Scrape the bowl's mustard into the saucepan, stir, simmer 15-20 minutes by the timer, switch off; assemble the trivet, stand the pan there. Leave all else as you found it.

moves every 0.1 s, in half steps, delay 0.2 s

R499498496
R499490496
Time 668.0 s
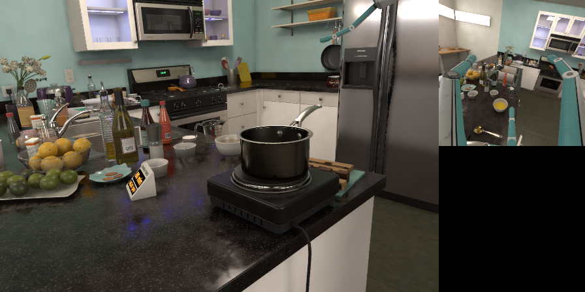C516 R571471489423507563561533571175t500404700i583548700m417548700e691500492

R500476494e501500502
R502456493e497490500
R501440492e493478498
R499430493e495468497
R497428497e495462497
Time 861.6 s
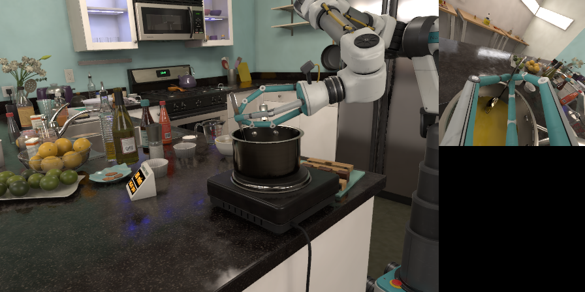C516 R509537432404526507508501600000t500492698i503502698m497502699e572466501

R550502563537500470500
R525498557533500487500
R492496523515500508500
R468492483494500521500
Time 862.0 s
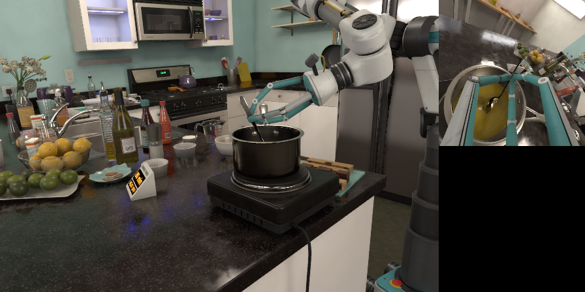C516 R518539440410543512506485599000t500492698i503502698m497502699e571462508

R459492444469500527500
R464496420455500524500
R484500420455500512500
R506502436464498498500
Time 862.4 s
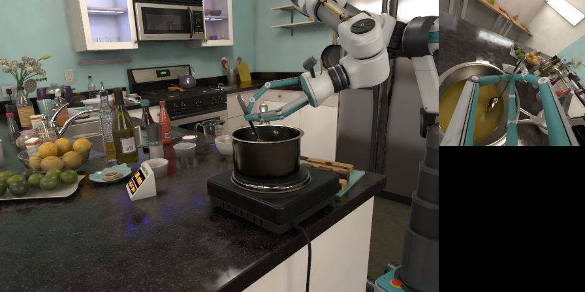C516 R513537437407534510507490599000t500492698i503502698m497502699e571465504

R526500482489498487500
R536496526516498481500
R532494567538498484500
R520494586547498491500
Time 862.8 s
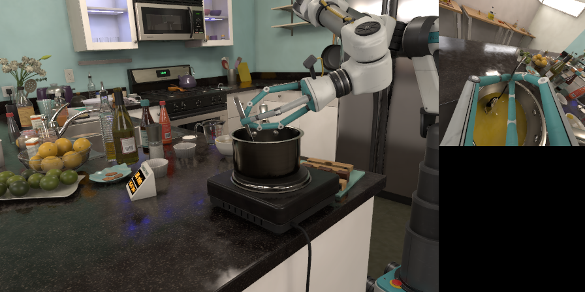C516 R513538429407536505507506600000t500492698i503502698m497502699e571466503

R499496566538500502500
R483494534521500510500
R483496508509500511500
hold
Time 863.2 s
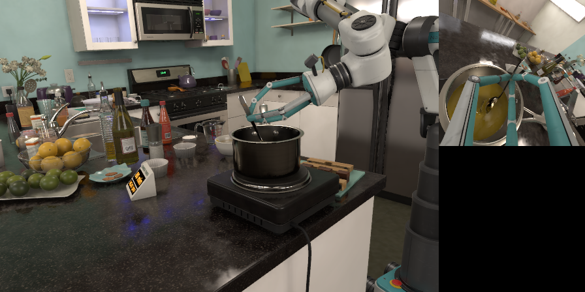C516 R515538441408538512506484599000t500492698i503502698m497502699e571462507

hold
hold
hold
hold
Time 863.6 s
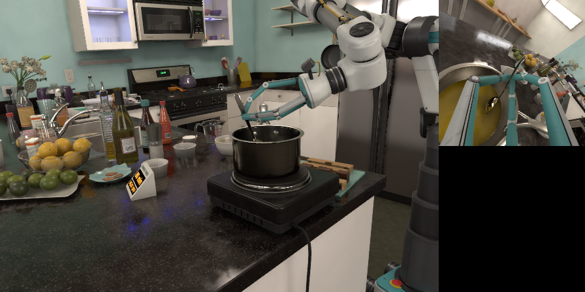C516 R513537441407534513507482598000t500492698i503502698m497502699e571463506

hold
hold
hold
hold
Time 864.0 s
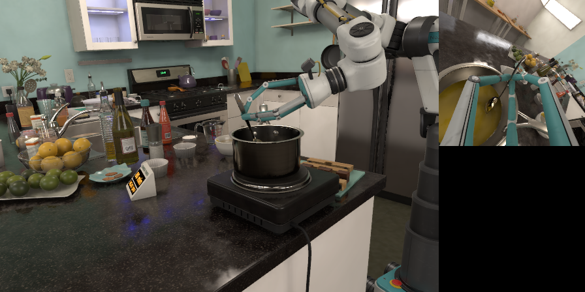C516 R513537441407534513507482598000t500492698i503502698m497502699e571463506

hold
hold
hold
R489496491497500514500
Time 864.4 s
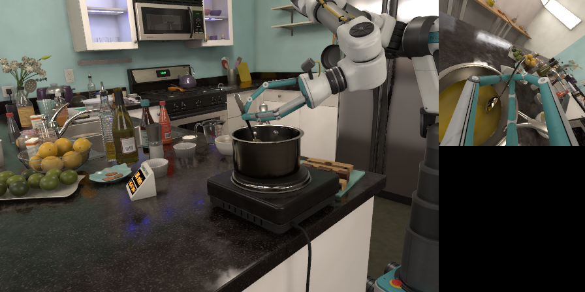C516 R513537441407534513507482598000t500492698i503502698m497502699e571463506

R476496480491500525500
R472496461479498530500
R477498444464498523500
R505500432456498500500
